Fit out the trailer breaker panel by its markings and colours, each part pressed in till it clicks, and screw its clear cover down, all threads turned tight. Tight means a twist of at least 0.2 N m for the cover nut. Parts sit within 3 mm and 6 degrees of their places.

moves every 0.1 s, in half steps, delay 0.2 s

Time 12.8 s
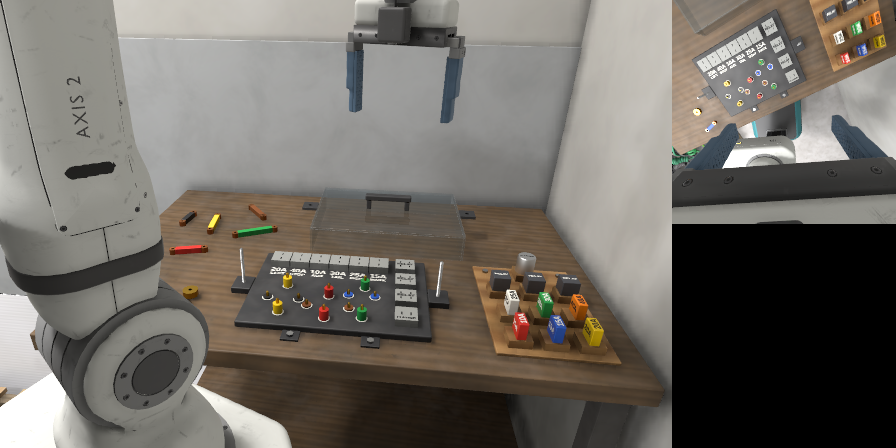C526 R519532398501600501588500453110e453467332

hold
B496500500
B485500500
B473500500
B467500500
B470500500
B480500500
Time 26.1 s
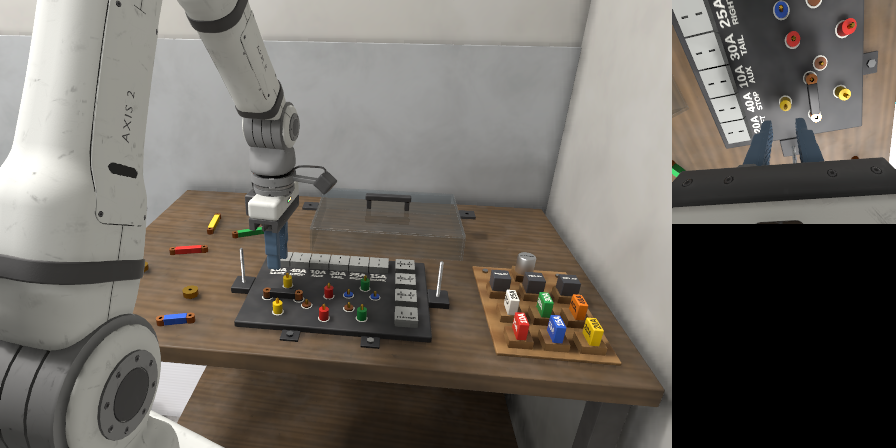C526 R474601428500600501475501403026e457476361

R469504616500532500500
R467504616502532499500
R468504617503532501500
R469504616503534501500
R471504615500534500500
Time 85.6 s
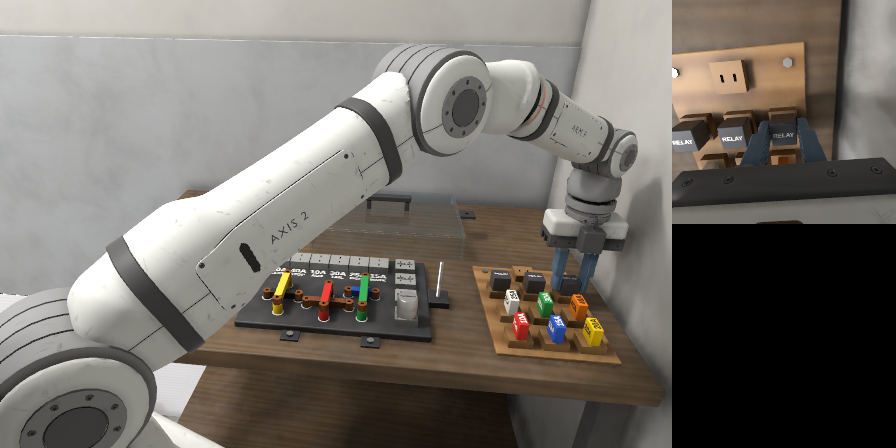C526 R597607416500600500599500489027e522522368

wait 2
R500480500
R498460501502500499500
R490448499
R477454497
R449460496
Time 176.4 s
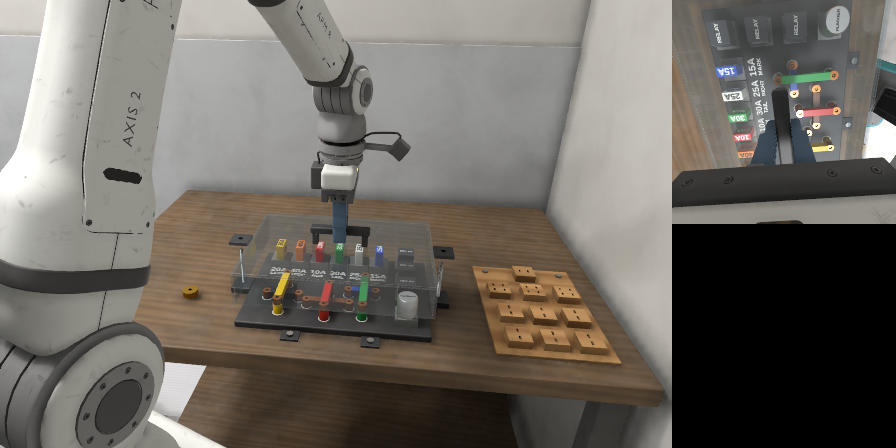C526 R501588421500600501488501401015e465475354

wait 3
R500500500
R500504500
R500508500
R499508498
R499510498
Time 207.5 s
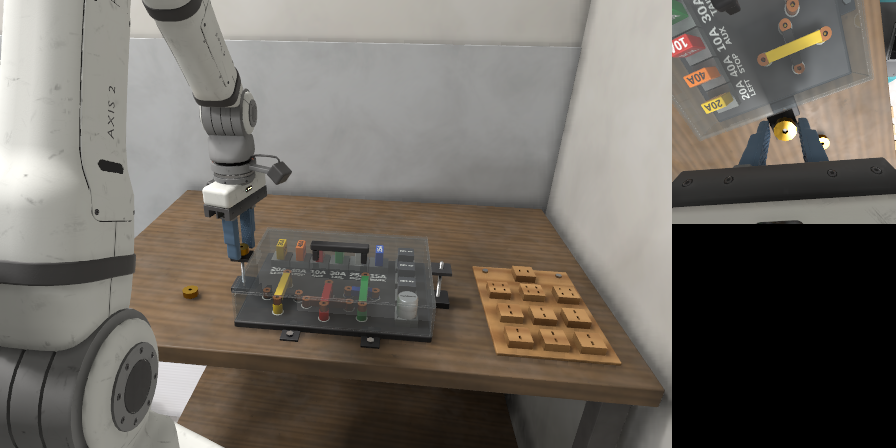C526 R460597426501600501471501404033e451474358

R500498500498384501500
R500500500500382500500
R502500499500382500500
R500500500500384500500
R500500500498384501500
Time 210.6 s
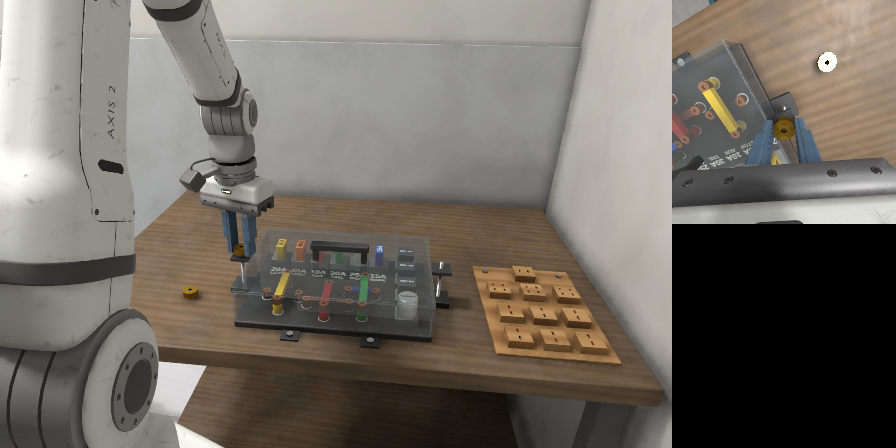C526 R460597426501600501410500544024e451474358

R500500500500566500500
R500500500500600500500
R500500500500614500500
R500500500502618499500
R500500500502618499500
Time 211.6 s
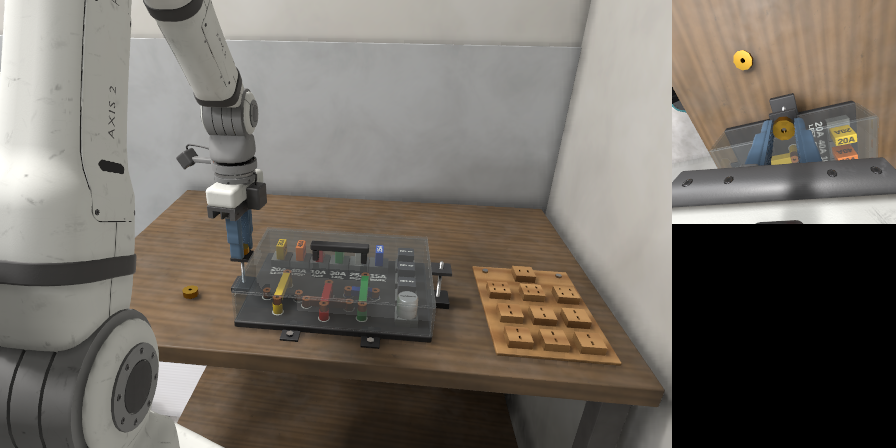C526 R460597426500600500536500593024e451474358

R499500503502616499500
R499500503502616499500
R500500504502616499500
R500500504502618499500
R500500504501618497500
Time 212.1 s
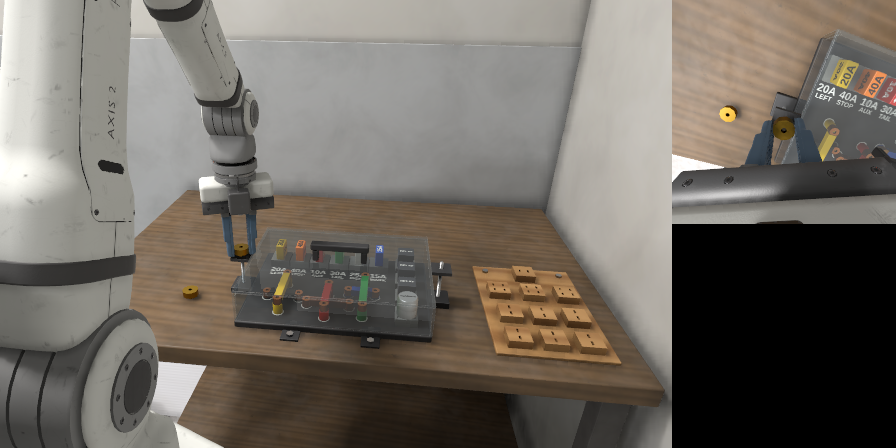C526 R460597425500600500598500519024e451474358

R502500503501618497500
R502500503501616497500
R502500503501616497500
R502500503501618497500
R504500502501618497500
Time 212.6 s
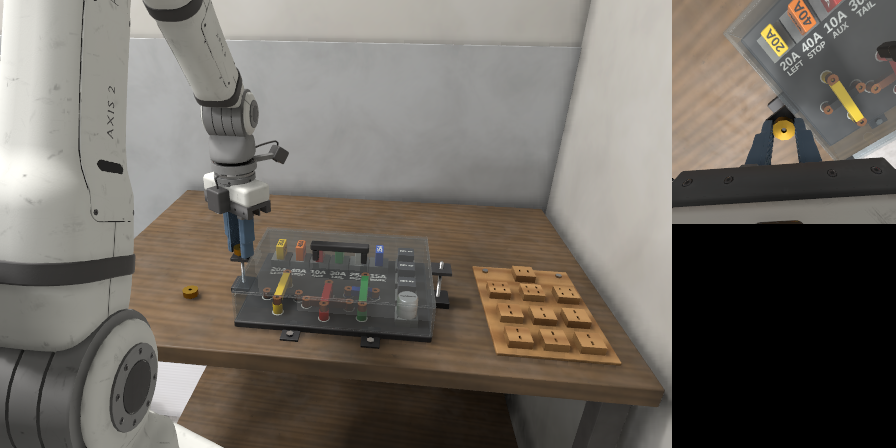C526 R460597425500600500568501427024e451474358

R504500502501616497500
R504500502501616497500
R504500502501618497500
R504500502501618497500
R503500501501616497500
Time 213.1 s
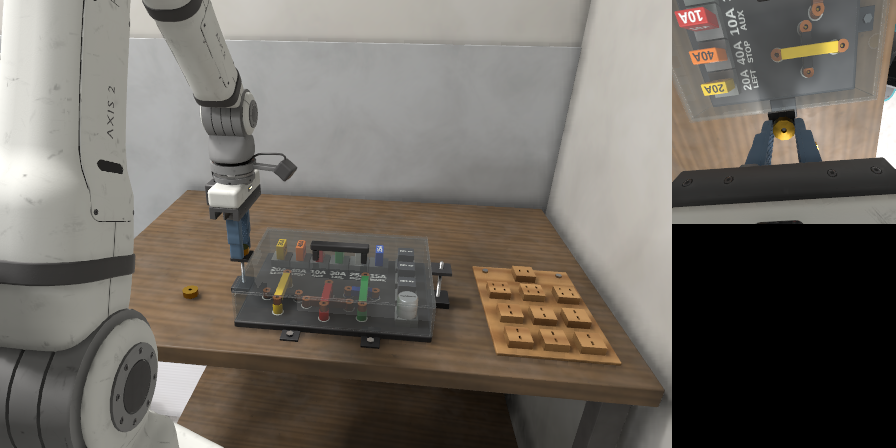C526 R460597426500600500474500403024e451474358

R503500501502616499500
R503500501502618499500
R503500501501594497510
R503500501501550497509
hold
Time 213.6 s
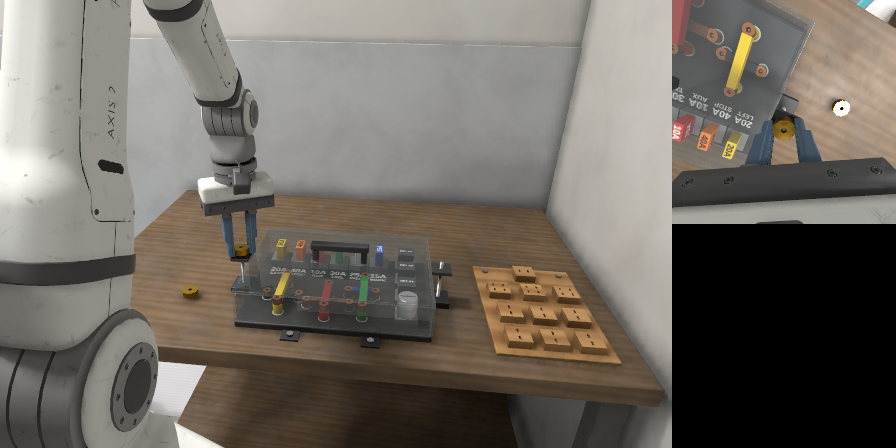C526 R460597426500600501408500461024e451474358

hold
hold
R499500498500500500500
hold
hold
hold
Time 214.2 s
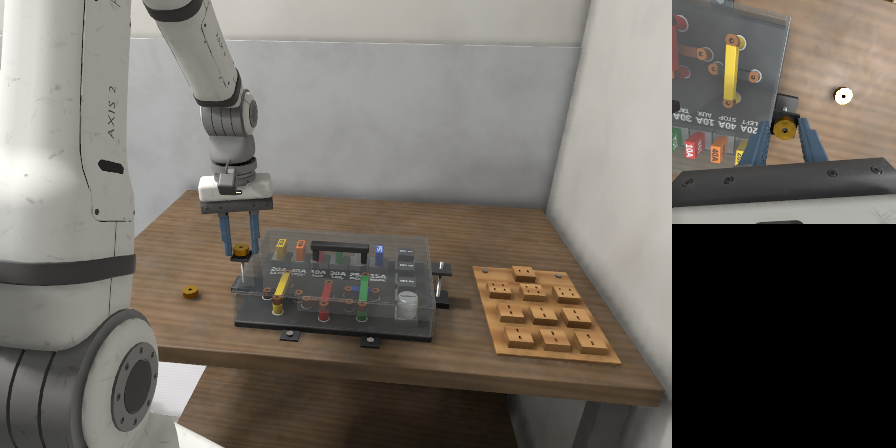C526 R460597426501600501402501483033e451474358

R500486500
R500472500
R497466499500494500500
R495472499500484500500
R488480496500462500500
R481488492500438500509
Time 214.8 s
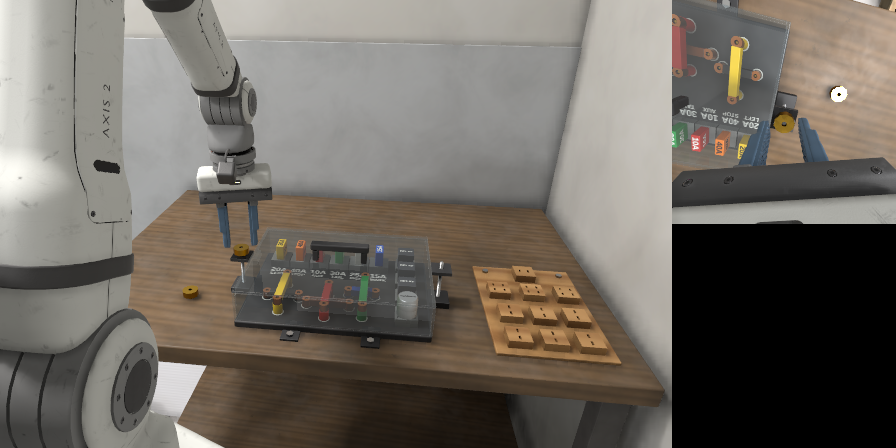C526 R460593426501600501402501481033e451473355

R478494490500422500500
R475500489498414501500
R475504489498412501500
R473508490500412500500
R475512489500412500500
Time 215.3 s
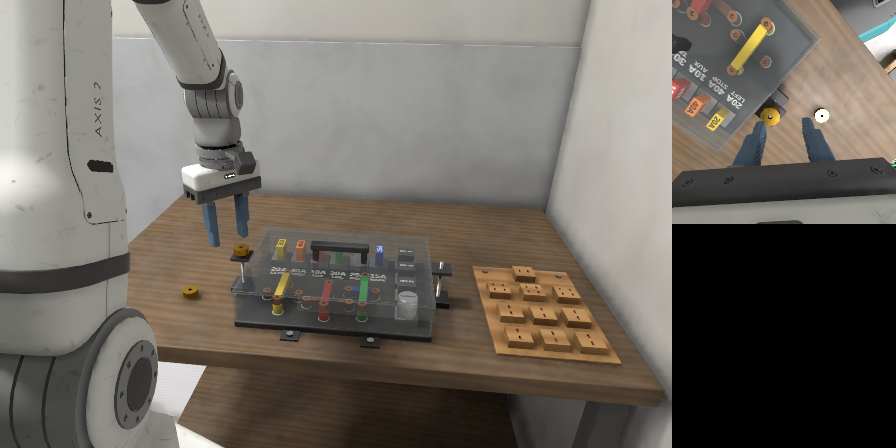C526 R455590424500600501430501429042e449472352

R475514489500412500500
R475516489498412501500
R472518489498412501500
R472522489500412500500
R473524490500412500500
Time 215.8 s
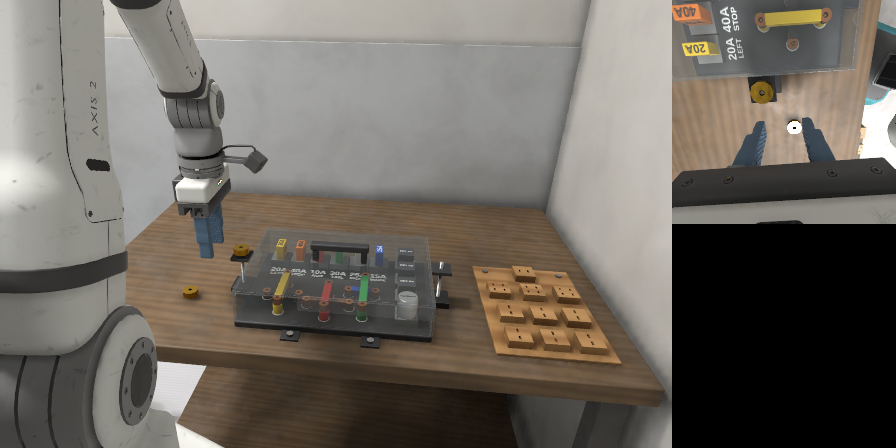C526 R448593421501600501499501400042e447472352

R475528489498412501500
R475530489498412501500
R478534490500418500500
R478532490500428500500
R484530493500450500500
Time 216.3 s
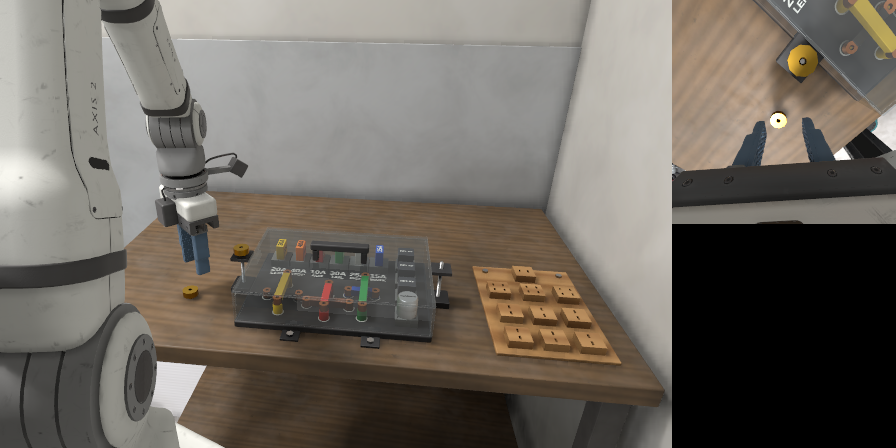C526 R442600419501600501568500427042e445473355

R491524496500468500500
R496514498
hold
hold
hold
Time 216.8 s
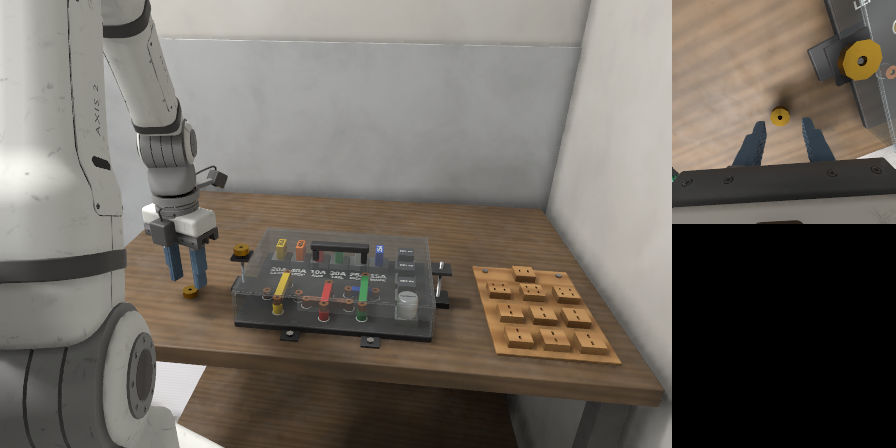C526 R439606417501600501588500453042e443475359

R499504505500504500500
R496510509500508500500
R496526509
R498538504
R500534500
R500520500
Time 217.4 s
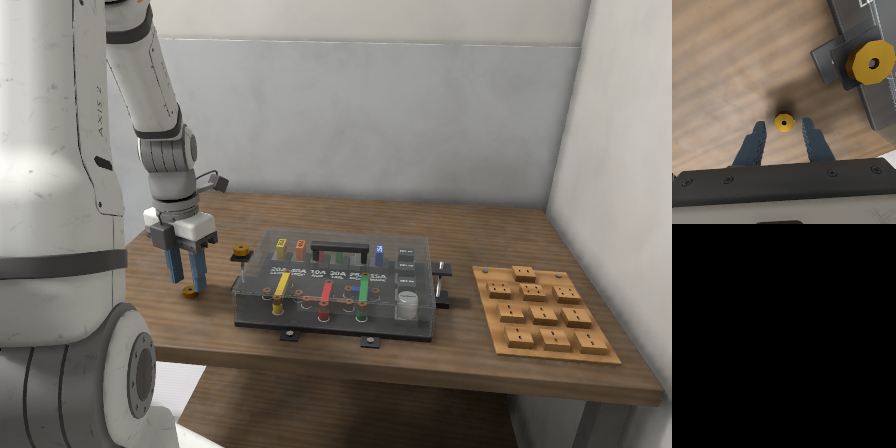C526 R438610419501600501586500450042e442476362

hold
hold
hold
R500500500500500500460
R500500500500500500460
R500500500500500500460
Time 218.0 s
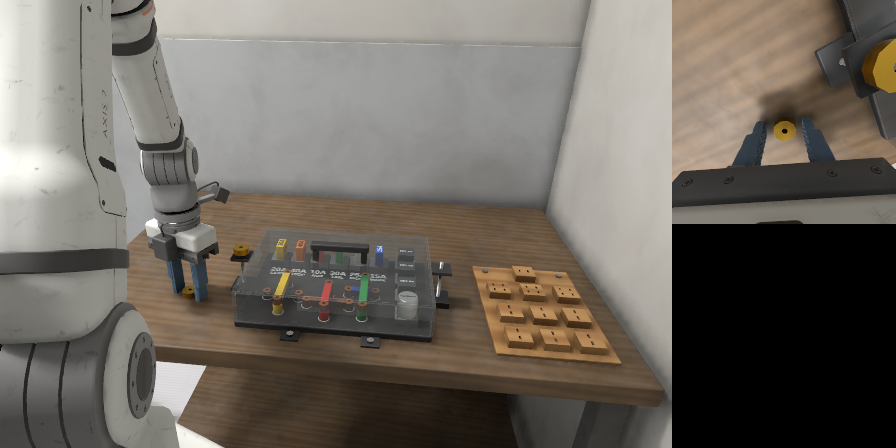C526 R438613419501600501586500450042e442478366

R501500497500500500462
hold
R500500500
hold
hold
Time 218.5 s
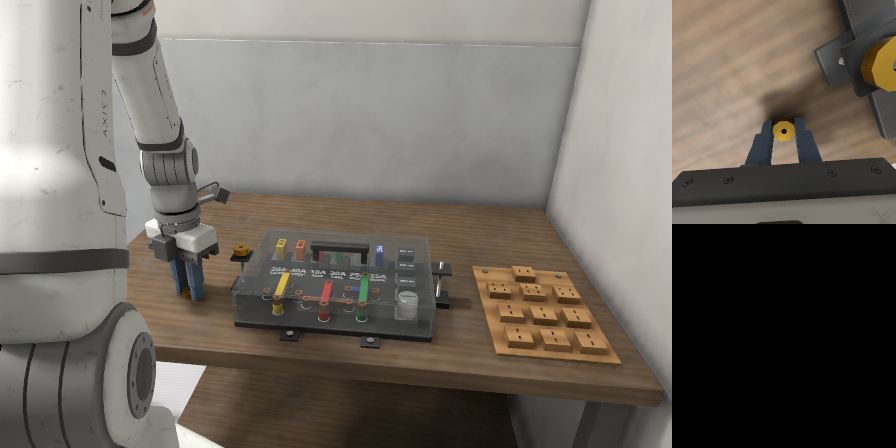C526 R438613418501600501586500450024e442478366

hold
R500492500
R502480499
R507450500500496500500
R518422499500488500500
R541408499500472500500
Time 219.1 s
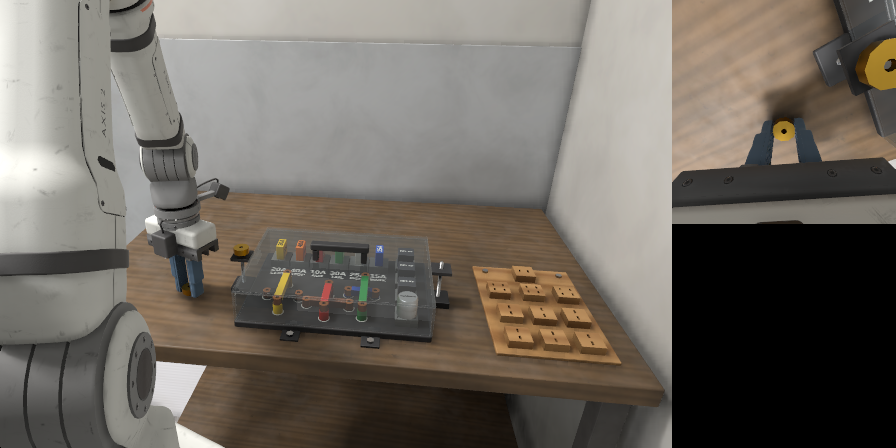C526 R438611419501600501586500450023e442477365

R566412498498454501500
R591430499498438501500
R604450498498428501500
R613468498500420500500
R616480498499418498500
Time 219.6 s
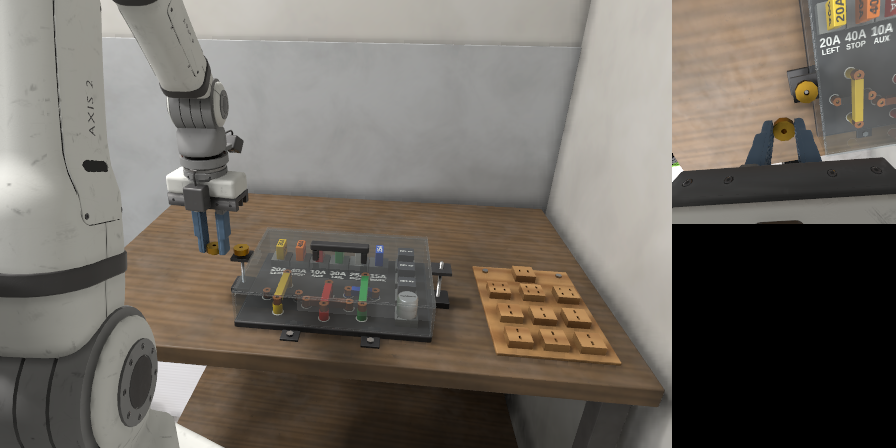C526 R453591418500600501599500483023e447471349

R618488499499416498500
R620492498499416498500
R620494498502416499500
R620496498502416499500
R620498498500414500500
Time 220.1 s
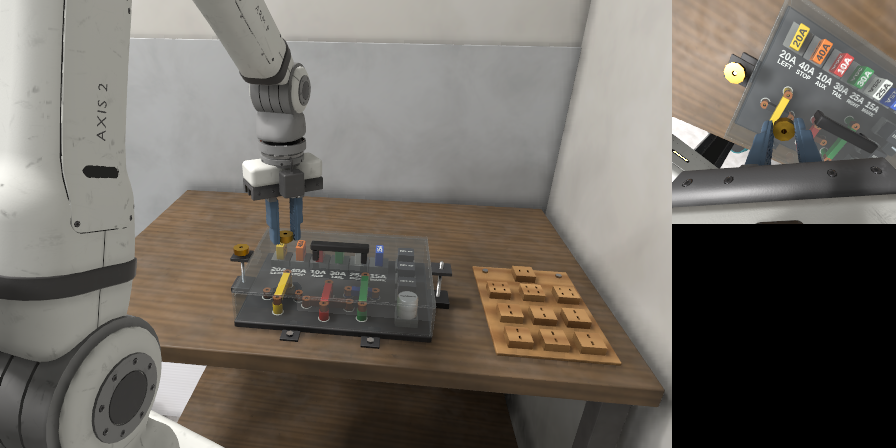C526 R483586418500600500586500552023e456471348

R621500500499414498500
R620502498499416498500
R620504498501416497500
R620508498500416500500
R618512499500416500500
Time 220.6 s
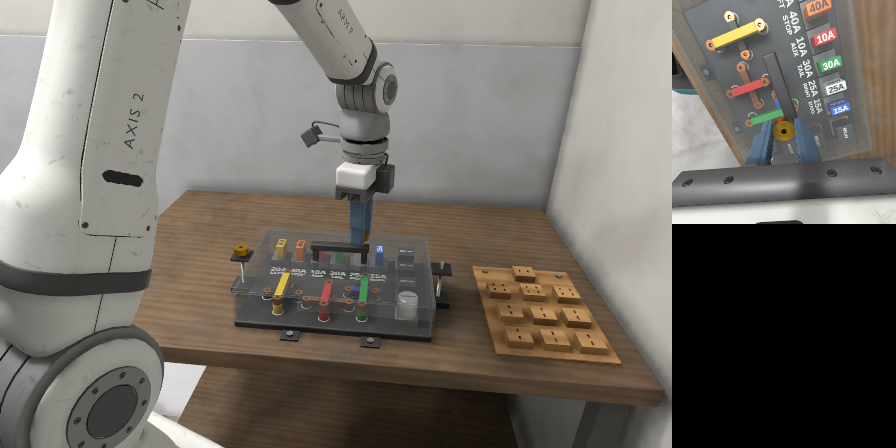C526 R512586417500600500529500596023e467475353

R609518500500422500500
R595520499502432499500
R566522498502452499500
R537522499501474497500
R513514499499490498500
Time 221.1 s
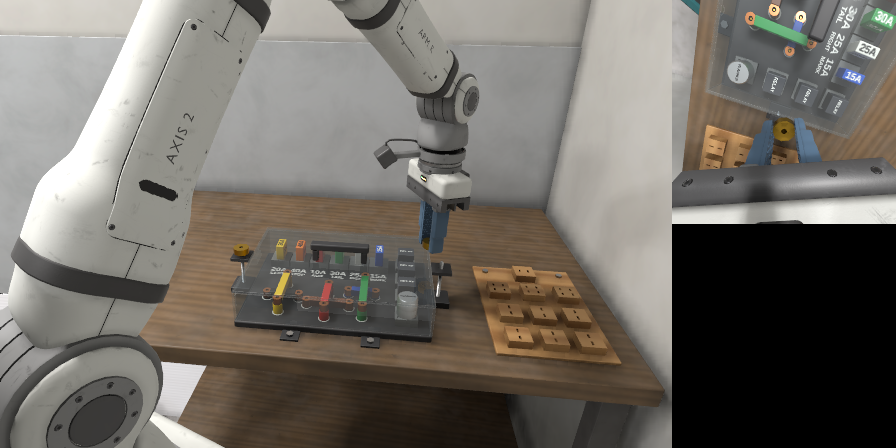C526 R539589417500600501465499594023e483482359

R503504501500496500500
hold
hold
hold
hold
R502502499
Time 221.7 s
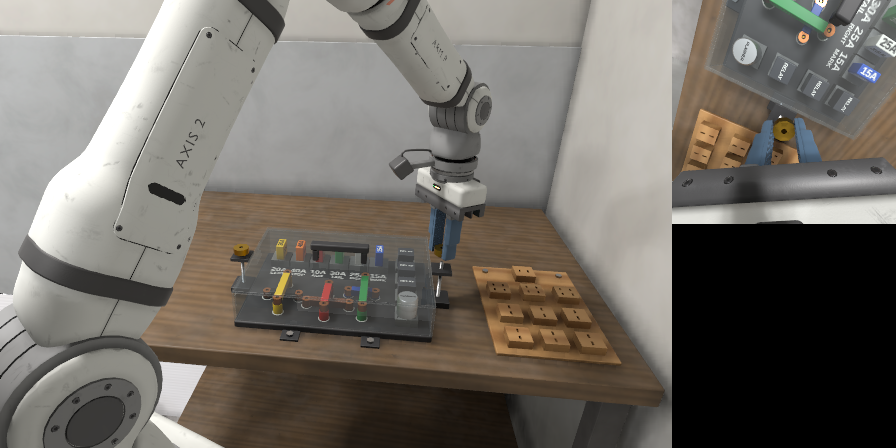C526 R542592417500600501458500591023e486484360

R502504496
R503508493
R501508495
R500510496
R499512498
R500514500
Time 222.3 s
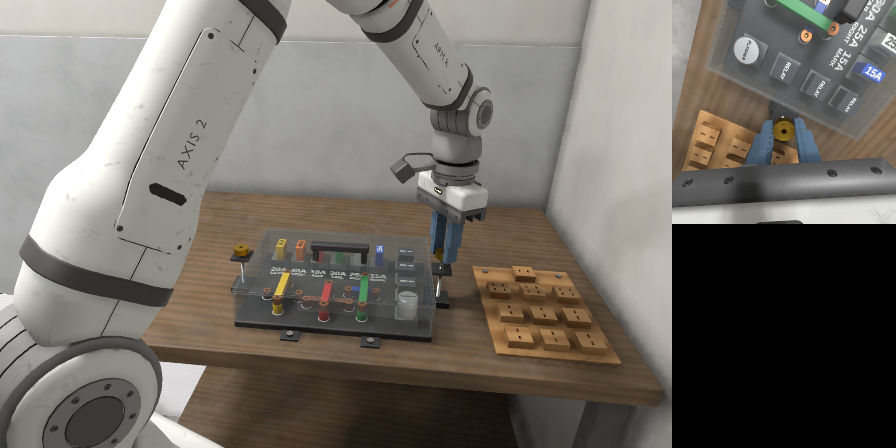C526 R543593416500600501458500591023e487485360

R500512500
R500512500
R501510502
R500500500
hold
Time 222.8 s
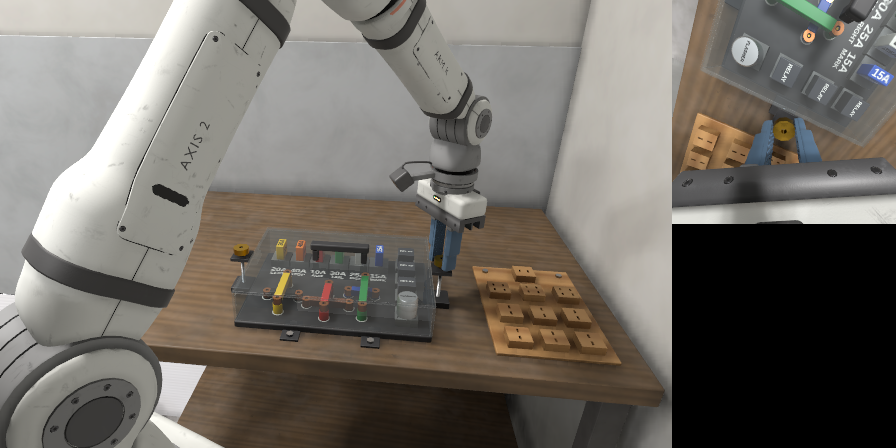C526 R543596415500600500458500591024e488485361

hold
hold
hold
hold
R501500502500546500500
R501500502500590500500
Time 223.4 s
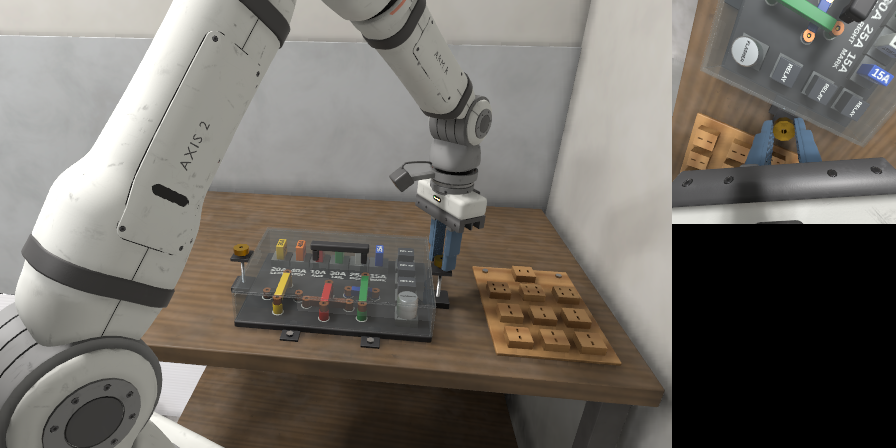C526 R543596415500600500458500591023e488485361

R501500502500614500500
R501500502499616498500
R501500502499618498500
R501500502500618500500
R501500502500618500500
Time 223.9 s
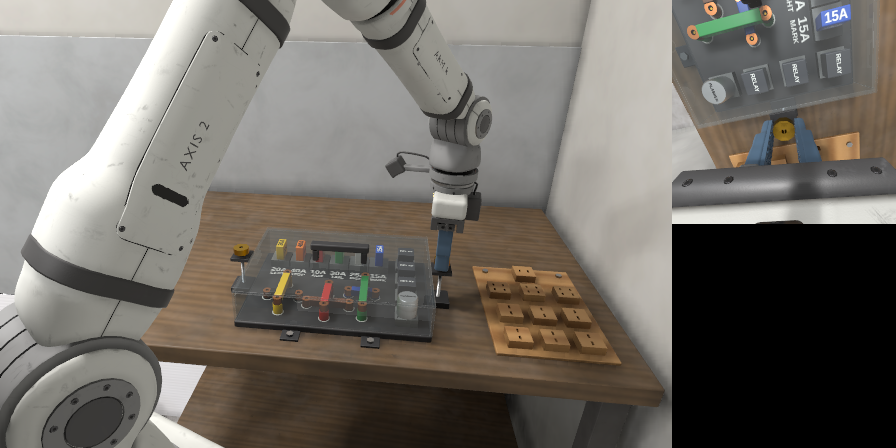C526 R543596415500600501534499594023e488485361

R501500502500618500500
R501500502500616500500
R501500502500616500500
R501500502500618500500
R501500502498618501500
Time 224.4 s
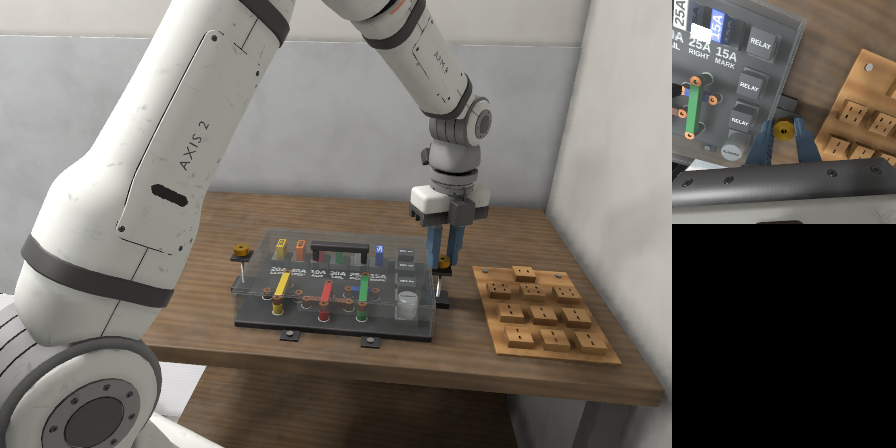C526 R543596415500600501598499522023e488485361

R501500502498618501500
R501500502500618500500
R501500502500618500500
R501500502500616500500
R501500502500616500500
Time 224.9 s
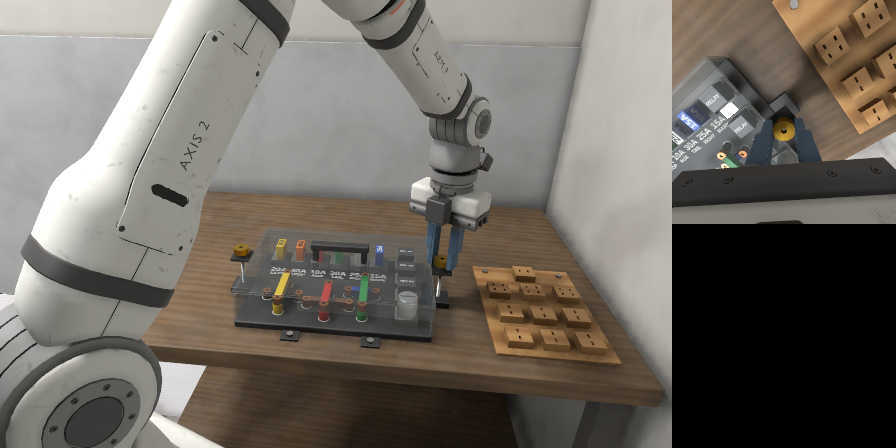C526 R543596415500600501570500428023e487485361

R501500502500616500500
R501500502500618500500
R501500502500618500500
R501500502500616500500
R501500502500616500500
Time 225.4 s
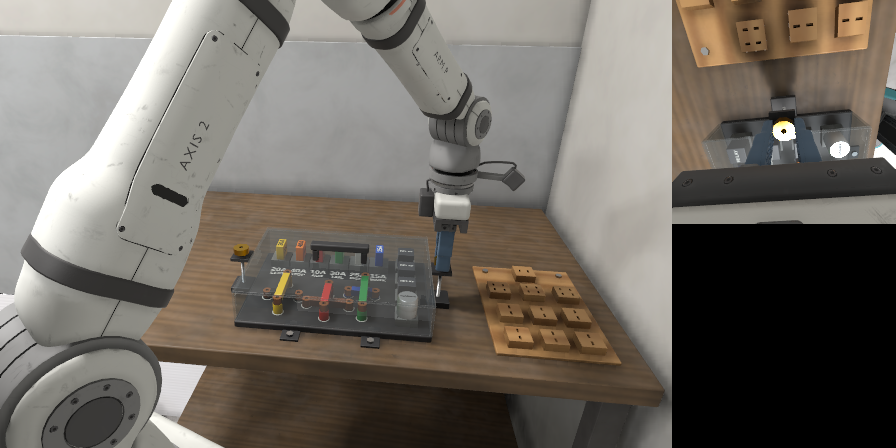C526 R543596415500600501477501403023e488485361

R501500502500616500500
R501500502500618500500
R501500502500616500500
R501500502500616500500
R501500502500616500500
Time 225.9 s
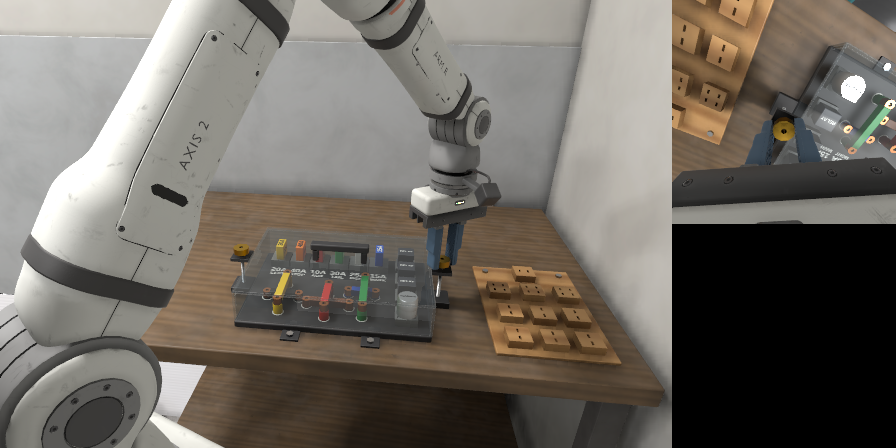C526 R543596415501600501405501468023e487485361

R501500502500610500510
R501500502500572500509
R501500502500530500500
hold
hold
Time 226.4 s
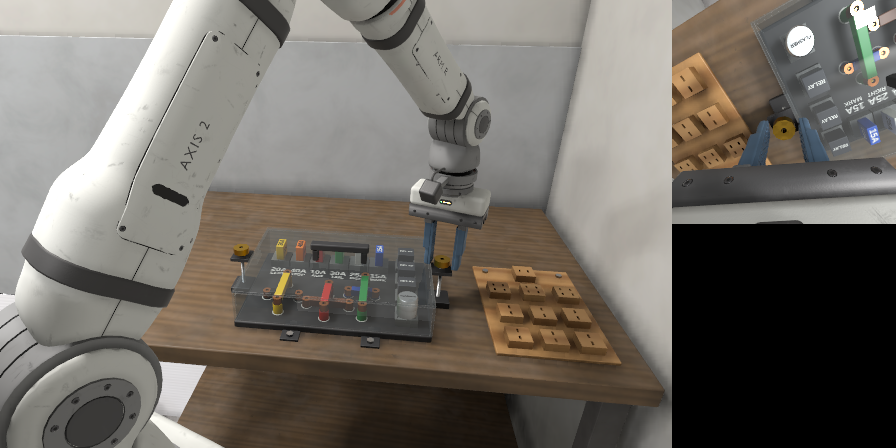C526 R543596416501600501412500547033e487485361

hold
R500500500500456500500
R500500500500412500500
R500500500500386500500
R500498500500384500500
R499498498500382500500
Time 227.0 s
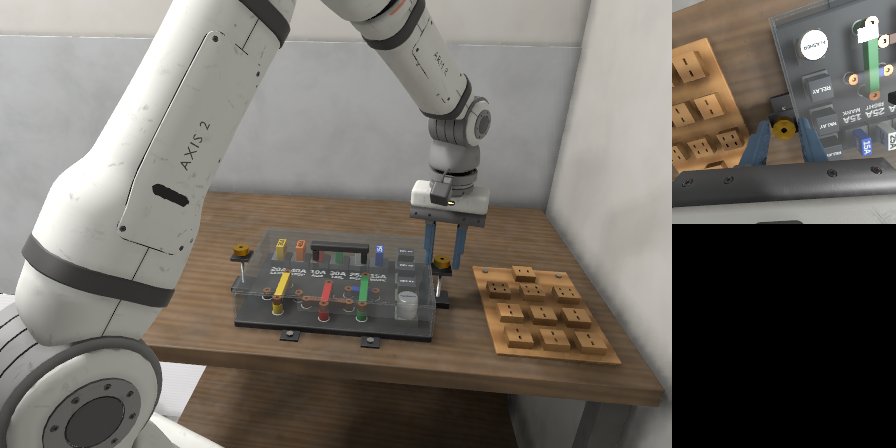C526 R543596416501600501402501521032e488485361

R499498498500382500500
R500500500500382500500
R500500500500384500500
R500500500500384500500
R500500500500384500500
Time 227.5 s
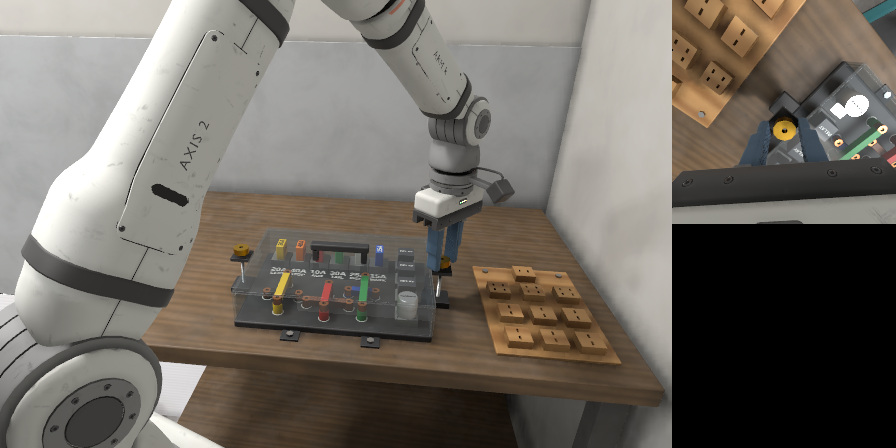C526 R543596416501600501430501428032e487485361

R500500500500382500500
R500500500500382500500
R499500498500384500500
R500498500500384500500
R500500500500384500500
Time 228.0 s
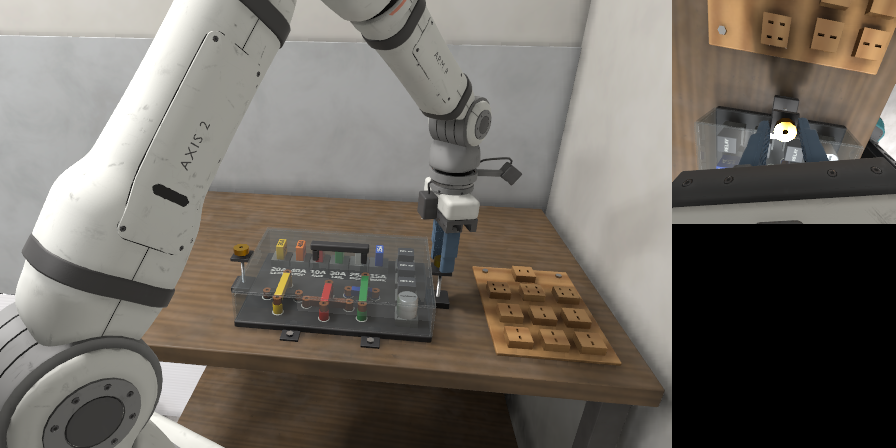C526 R543596416500600501524501403032e488485361

R500500500500382500500
R499500498500384500500
R500498500500384500500
R500500500500384500500
R500500500500382500500
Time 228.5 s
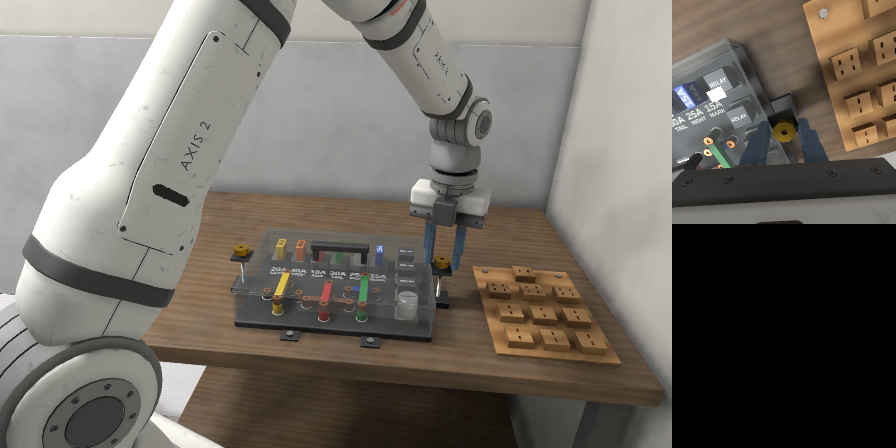C526 R543596416500600501595500468032e488485361

R500500500500382500500
R500498500500384500500
R500500500502384499500
R500500500502384499500
R499500498500382500500
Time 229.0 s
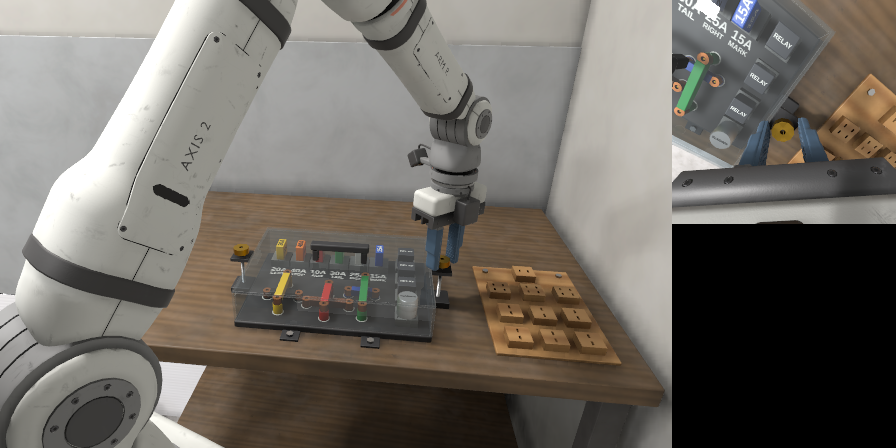C526 R543596416500600500577500563032e488486361

R500498500500382500500
R500500500500384500500
R502500499500392500500
R499500498500428500500
hold
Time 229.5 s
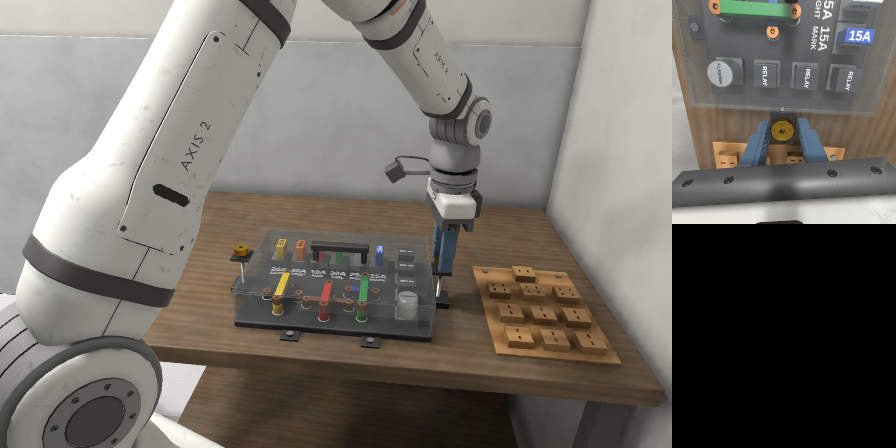C526 R543596416500600501488499599032e488486361

hold
R500500500500500500500
hold
hold
R500498500500500500482
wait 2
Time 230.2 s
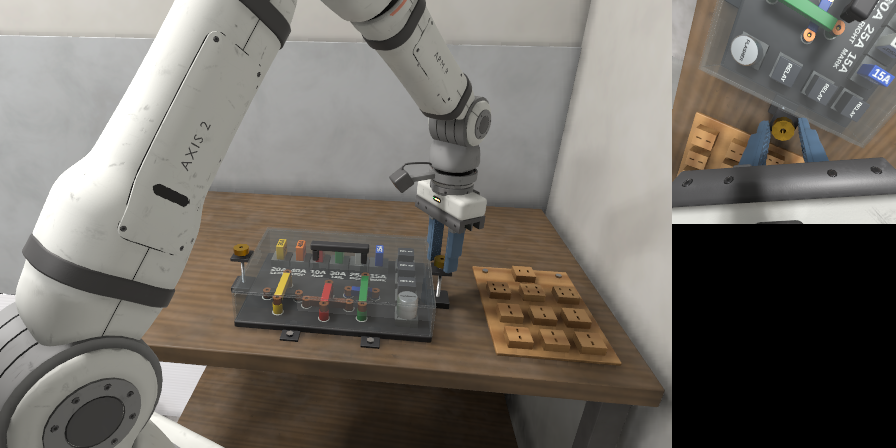C526 R543596416500600500457500590032e488486361

R500500500
hold
hold
R500500500500524500500
R500500500500568500500
R500500500500602500500
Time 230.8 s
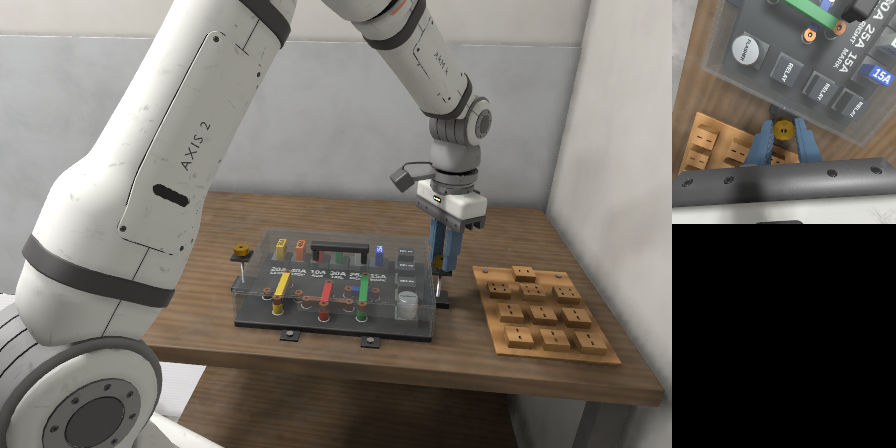C526 R543596416500600500457500590024e488486361

R498500501500614500500
R499500503500616500500
R499500503500616500500
R499500503500618500500
R499500503500618500500
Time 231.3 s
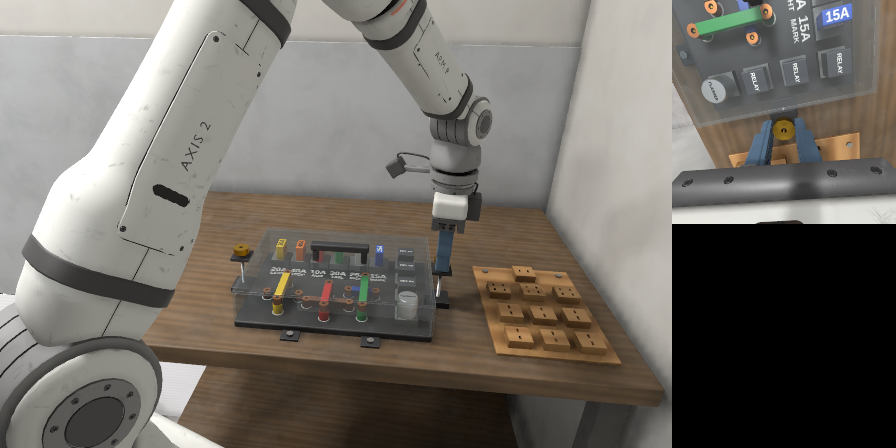C526 R543596415500600500533500594024e488486361

R499500503500616500500
R500500504500616500500
R500500504500616500500
R500500504500618500500
R502500503500618500500
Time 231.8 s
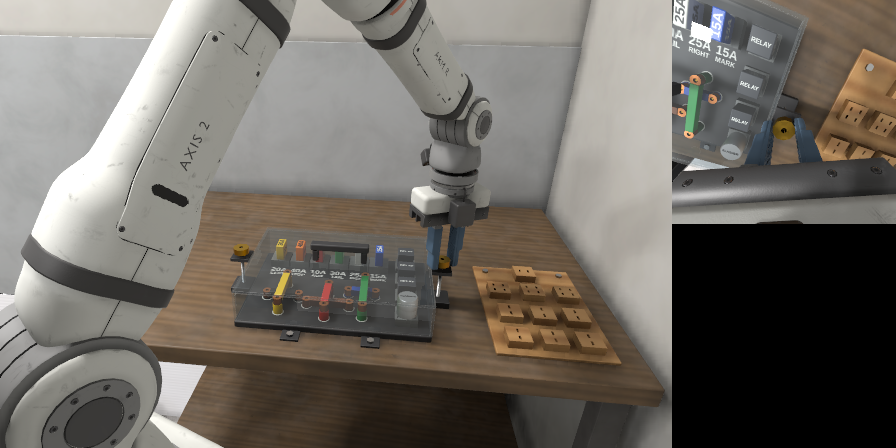C526 R543596415500600501598500522024e488485361

R502500503500616500500
R502500503500616500500
R502500503500616500500
R502500503500616500500
R504500502500616500500
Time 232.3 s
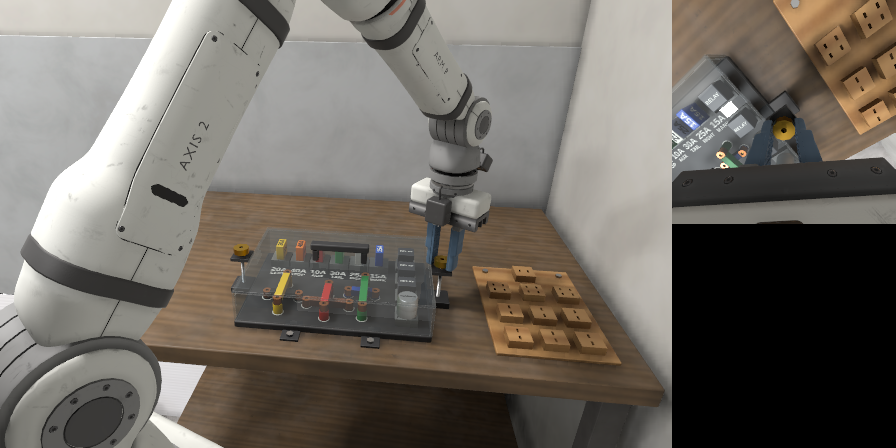C526 R543596415500600501571501429024e488485361

R504500502500618500500
R504500502500618500500
R504500502499618498500
R503500501499616498500
R503500501500616500500
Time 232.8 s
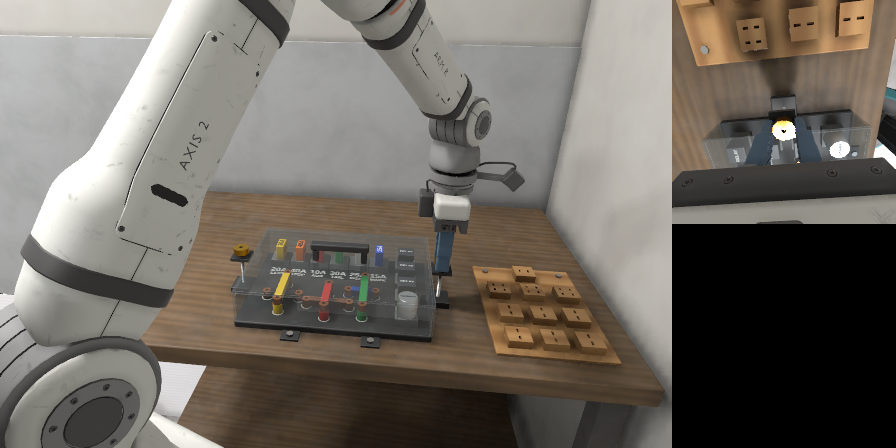C526 R542596415500600501477501403024e488485361

R503500501500616500500
R503500501500616500500
R503500501500616500500
R503500501498618501500
R502500499500618500500
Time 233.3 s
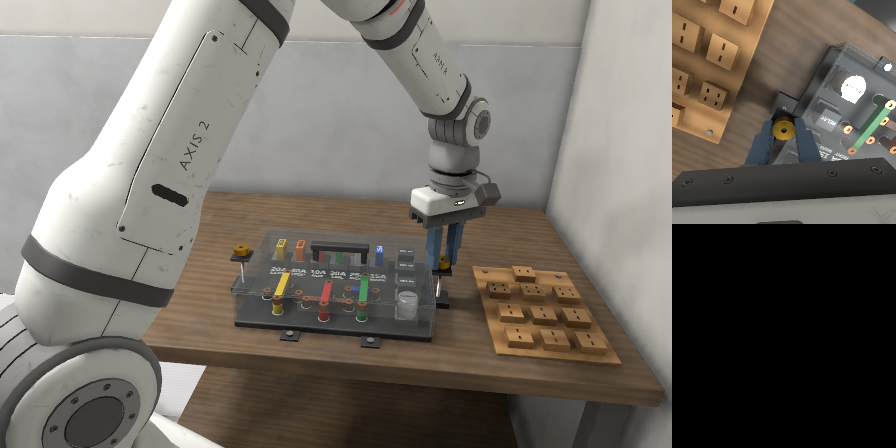C526 R543596416501600501406501467024e487485361

R502500499500592500510
R500500500500550500508
hold
hold
hold
